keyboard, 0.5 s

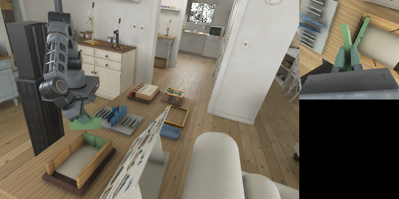R -228 452 628, 48 84 25, 23 16 -96, 12. Base. Camera 615, 5 46 89, 99 -11 0

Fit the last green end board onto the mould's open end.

> a17 r4 s139 i4 e25 j1 x12
